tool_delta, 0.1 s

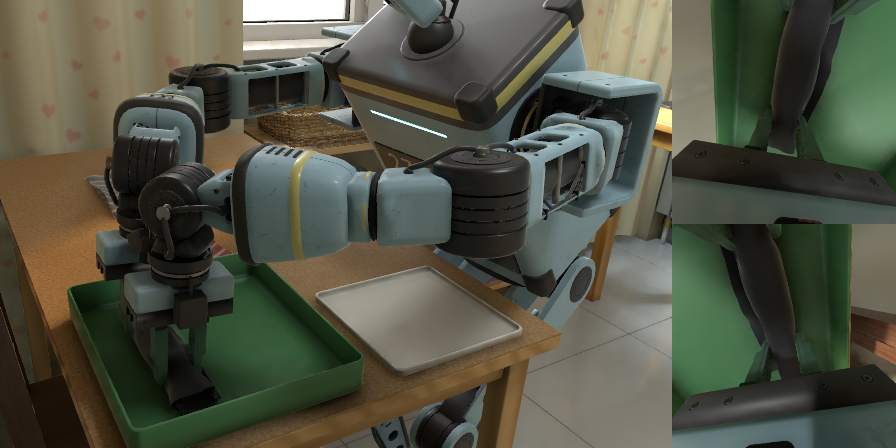R -226 473 751, -6 100 -5, -85 -8 -52, 30. L -162 474 650, -6 100 -4, 85 7 52, 30. Base. Camera 506, 2 40 92, 100 -5 0

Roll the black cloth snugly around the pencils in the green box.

R500512500494500500499 L500490501506500500499 B500500500
